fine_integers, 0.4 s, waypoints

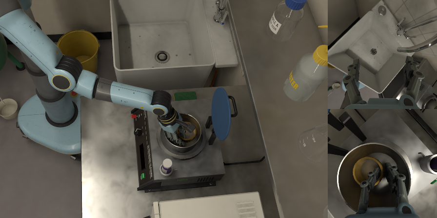R 590 -537 122, 37 -23 -90, -62 -78 -5, 16. L 601 241 276, 41 0 -91, 64 -71 29, 104. Camera 390 -1029 1378, 11 44 -89, 99 -11 6
59028,-53743,12200,28000,-9873,6631,1597,60117,24102,27636,27102,11053,5786,10400

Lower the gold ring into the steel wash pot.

59003,-53770,16200,27996,-9946,6641,1600,60148,24018,27683,27099,11051,5791,10400
